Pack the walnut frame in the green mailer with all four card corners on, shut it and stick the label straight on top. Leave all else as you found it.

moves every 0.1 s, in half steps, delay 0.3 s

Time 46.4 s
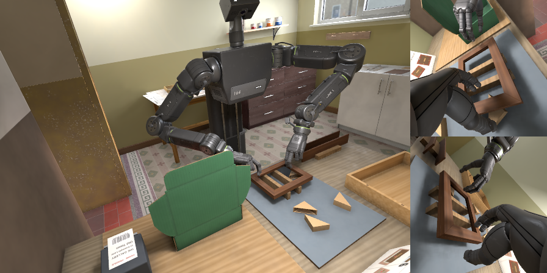C525 R527627426532589468593464493044t513511604i520568605m505567605r492534555l482533550e432587485 L574628444510599510569486571064t513499604i520422605m505423605r492466555l482467550e642539484

R514496482501460527500e524490413 Le495492493
R521498488500464533500
R526500493499470536500
R527502497498474540500
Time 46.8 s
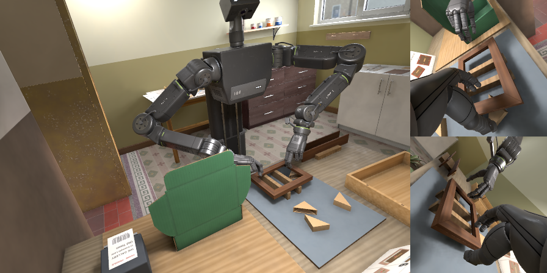C525 R527626422535591477594468516044t513511604i520568605m505567605r492534555l482533550e426576461 L574628444510599510569486571064t513499604i520422605m505423605r492466555l482467550e642539484

R531504500498478542500
R532506502497480544500
R534506505496482542500
R531506506496484540500e574524447
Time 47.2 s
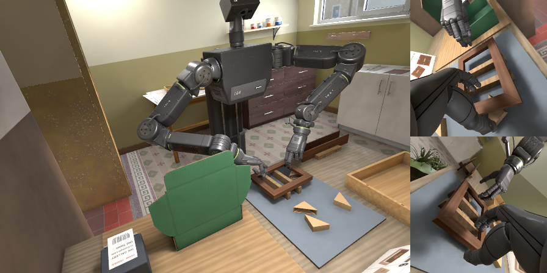C525 R531627421519596482594488532044t513511604i520568605m505567605r492534555l482533550e433579450 L574628444510599510569487571064t513499604i520422605m505423605r492466555l482467550e642538483

R525504505496488532500e560510453
R518502504497492524500e543500460
Re525498476
hold
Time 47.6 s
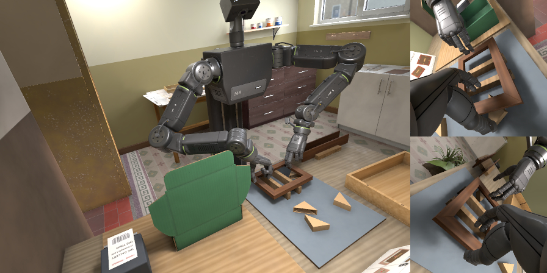C525 R535628421498598481590510542044t513511604i520568605m505567605r492534555l482533550e445585443 L574628444510599510569486571064t513499604i520422605m505423605r492466555l482467550e642538483

hold
hold
R499510504
R499520504
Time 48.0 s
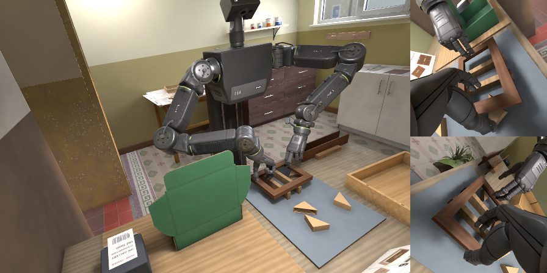C525 R537629421491598480588517544044t513511604i520568605m505567605r492534555l482533550e451585438 L574628444510599510569487571064t513499604i520422605m505423605r492466555l482467550e642538483

R499530504
R500532502
R500532502
R500528502
R500518502
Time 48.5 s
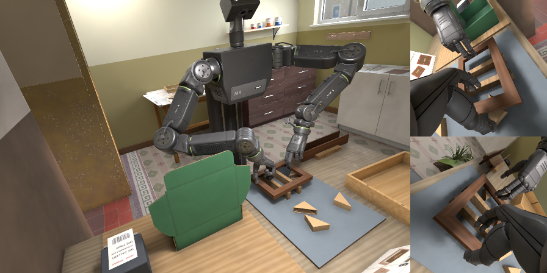C525 R537631421491598480588517544044t513511604i520568605m505567605r492534555l482533550e451585438 L574628444510599510569487571064t513499604i520422605m505423605r492466555l482467550e642538483

hold
hold
hold
hold
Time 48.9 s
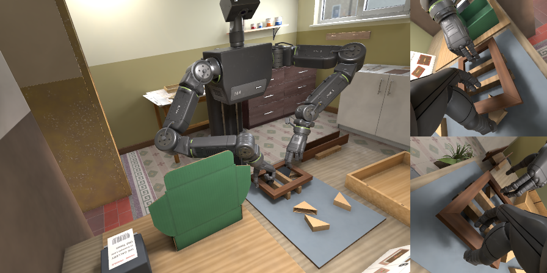C525 R537636422491598480588517544044t513511604i520568605m505567605r492534555l482533550e451587440 L574628444510599510569487571064t513499604i520422605m505423605r492466555l482467550e642538483

Rt500506500i500494500m500494500
Rt500512500i500489500m500489500
Rt500512500i500488500m500488500
Ri500495500m500495500
Rt501506499i500496499m500496499r500500499l500500499
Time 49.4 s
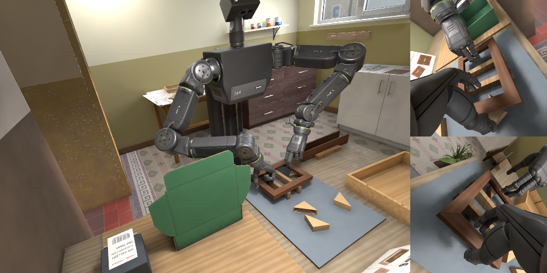C525 R537636422491598480588517544038t513514604i520565605m505564605r492534555l482533550e451587440 L574628444510599510569487571064t513499604i520422605m505423605r492466555l482467550e642538483

Rt502516495i499492498m500492497r500500498l501500498
Rt503526489i498486495m500487494r500500497
Rt503526489m500487494l501500498
Rt502526489i498485495m499486494r500500498l501500498
Rr500500498
Rr500500498l500500498
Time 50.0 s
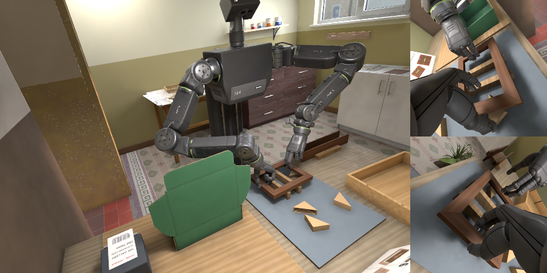C525 R537636422491598480588517544019t513524604i520556605m505556605r492534554l482533549e451587440 L574628444510599510569487571064t513499604i520422605m505423605r492466555l482467550e642538483

Rr500500498l500500498
hold
Rr500500498l500501498
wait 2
R493502503503504496500r500501499l500501499
R487504502504506493500
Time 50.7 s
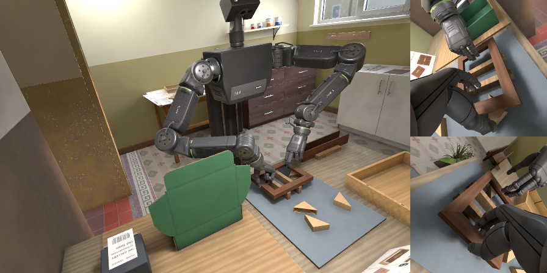C525 R537636422491598480588517544018t513524604i519555605m504555604r492533549l482534544e451587440 L574628444510599510569487571064t513499604i520422605m505423605r492466555l482467550e642538483

R478506500506510491500
R470506498504510491500
R462506496503512495500r500501499
R456504493501512496500
R454502493502512500500
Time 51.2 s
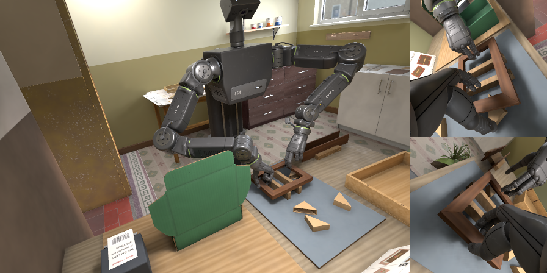C525 R535637422493598482590514542018t513525604i519555605m504556604r492534548l482535543e449586441 L574628444509599510569487571064t513499604i520422605m505423605r492466555l482467550e642538483

R453502493502512500500
R453502493500510502500
R453502493500510502500r499501499
R456500493500510502500
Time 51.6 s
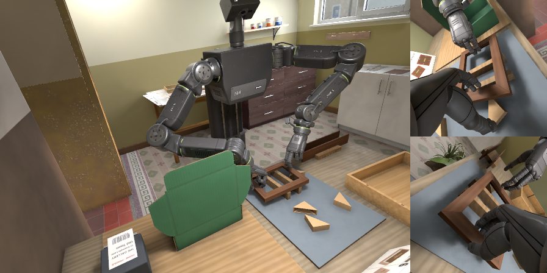C525 R529638421495599484593511536018t513525604i519555605m504556604r492535547l482535543e442583443 L574628444509599510569487571064t513499604i520422605m505423605r492466555l482467550e642538483

R462500495500510500500
R474500497
hold
hold
